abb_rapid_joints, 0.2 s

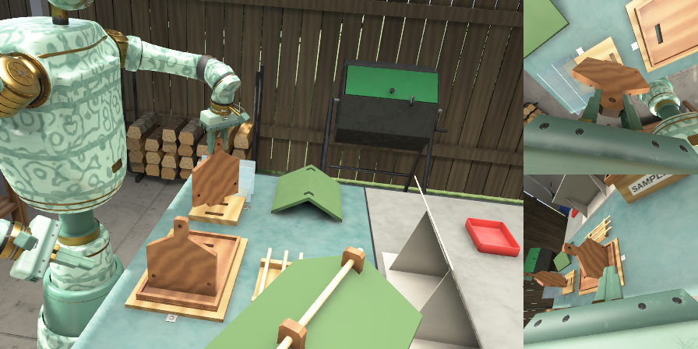R joints 41 112 -101 128 56 28 -150, 266 -406 1055, 74 40 -54, 7 -84 -54, 0. L joints 78 33 -79 107 131 -131 -101, 396 146 1103, -11 10 -99, -66 -76 0, 32. Torso joints 466. Base. Camera 672 -1056 1608, -10 90 -43, 99 14 6
T_ROB_R: MoveAbsJ [41.3,112.4,-101.4,128.2,56.3,28.2,-150.1], vmax, fine, tool0;
T_ROB_R: g_MoveTo 0.0;
T_ROB_L: MoveAbsJ [77.6,33.5,-78.6,107.4,131.1,-130.7,-100.7], vmax, fine, tool0;
T_ROB_L: g_MoveTo 31.8;
Set_torso [465.9];
Set_base [0.0,0.0,0.0];

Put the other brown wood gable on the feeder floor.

T_ROB_R: MoveAbsJ [41.2,112.4,-101.4,128.1,56.2,28.3,-150.0], vmax, fine, tool0;
T_ROB_L: MoveAbsJ [79.5,31.4,-80.7,105.4,130.5,-125.9,-89.3], vmax, fine, tool0;
T_ROB_L: g_MoveTo 21.6;
Set_base [0.0,-0.2,0.0];
